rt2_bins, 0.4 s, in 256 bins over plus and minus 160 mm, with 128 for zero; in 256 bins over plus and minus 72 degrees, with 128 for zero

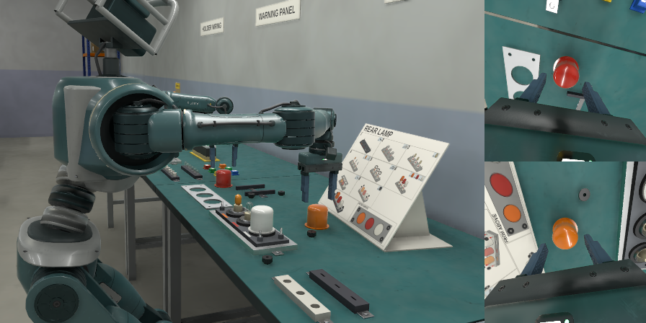R 558 -71 84, 0 0 -100, -100 0 0, 71. L 466 436 82, 0 0 -100, 100 0 0, 70. Base. Camera -113 -1164 419, 37 91 -19, 93 -37 2

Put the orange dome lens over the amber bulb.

0 129 128 119 128 128 128 91 129 129 120 128 128 128 93 128 128 128
